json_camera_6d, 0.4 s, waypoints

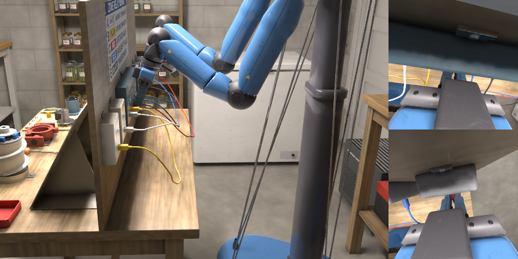R -210 -265 1842, -36 88 31, -4 -35 94, 12. L -190 -95 1389, -34 88 32, -4 -35 94, 11. Base. Camera 601, 1 -94 -35
{"right": {"position": [-0.210, -0.265, 1.842], "rotation": [-0.934, -0.321, -0.158, -0.039, -0.347, 0.937], "gripper": 0.012}, "left": {"position": [-0.190, -0.095, 1.389], "rotation": [-0.938, -0.310, -0.157, -0.041, -0.350, 0.936], "gripper": 0.011}, "base": [0.000, 0.000, 0.000]}

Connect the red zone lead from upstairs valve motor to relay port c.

{"right": {"position": [-0.208, -0.266, 1.842], "rotation": [-0.934, -0.322, -0.158, -0.039, -0.347, 0.937], "gripper": 0.027}, "left": {"position": [-0.189, -0.096, 1.388], "rotation": [-0.938, -0.309, -0.157, -0.041, -0.351, 0.936], "gripper": 0.026}, "base": [0.000, 0.000, 0.000]}
